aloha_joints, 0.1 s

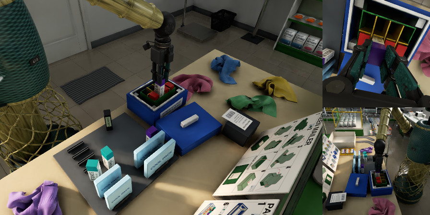R joints 134 2 38 86 -32 -60 71, 783 66 203, 0 0 -100, 45 89 0, 27. Torso joints 598. Base. Camera 968 -676 756, -16 70 -69, 96 28 6
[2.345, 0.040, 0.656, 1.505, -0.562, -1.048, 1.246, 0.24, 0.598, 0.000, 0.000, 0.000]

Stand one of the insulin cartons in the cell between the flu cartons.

[2.316, 0.038, 0.650, 1.522, -0.588, -1.007, 1.265, 0.19, 0.598, 0.000, 0.000, 0.000]
